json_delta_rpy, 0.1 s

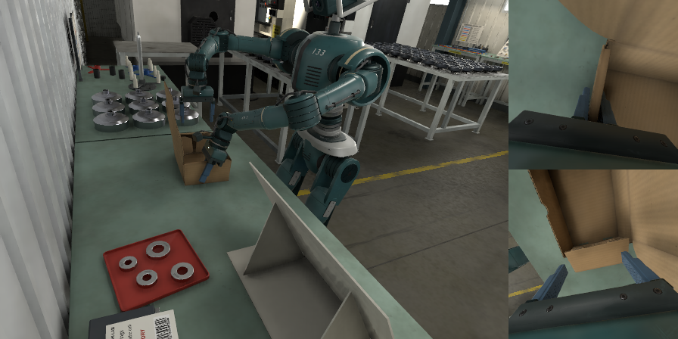R 482 -137 1002, 1 1 -100, 100 -8 1, 100. L 528 82 876, 43 4 -90, -8 -99 -9, 14. Base. Camera 811 991 1454, -41 -77 -49, -90 42 9

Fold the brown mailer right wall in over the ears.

{"left": {"grip": 0.10}}
